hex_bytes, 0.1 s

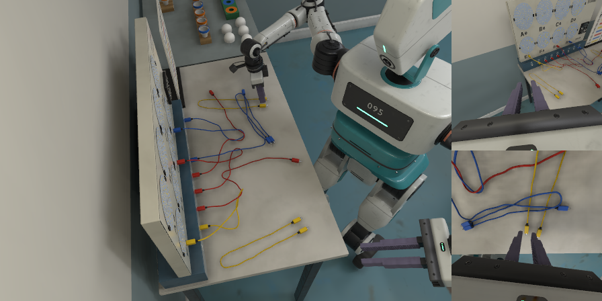R 77 1028 1018, 17 98 0, 0 0 100, 24. L 266 780 251, -85 50 14, 17 0 99, 24. Base. Camera 1087, -6 81 59, 100 8 0

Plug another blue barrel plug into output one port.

8167FA871800800800D05800800800800800800CF8800800800
